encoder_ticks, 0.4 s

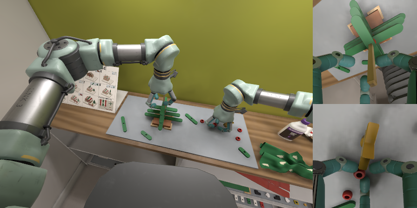R joints 86 45 -103 97 -121 88 46, 508 -260 10, 0 0 -100, -95 32 0, 23, tips 0 -21 132, 15 9 132, -17 10 132. L joints 98 16 -94 91 -121 111 -58, 505 40 156, 1 7 -100, -12 -99 -7, 39, tips 0 28 132, 23 -13 132, -23 -13 132. Torso joints 255. Base. Camera 107 6 568, 69 7 -72, 11 -99 0
3022,2558,873,3148,667,3049,2570,23,0,-21,132,15,9,132,-17,10,132,3159,2227,974,3087,677,3311,1389,39,0,28,132,23,-13,132,-23,-13,132,255,0,0,2048

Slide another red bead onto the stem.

3054,2565,874,3162,681,3076,2548,18,0,-19,132,13,7,131,-14,8,131,3106,2441,998,3370,634,3309,1573,40,0,29,132,24,-14,133,-25,-14,133,254,0,0,2048
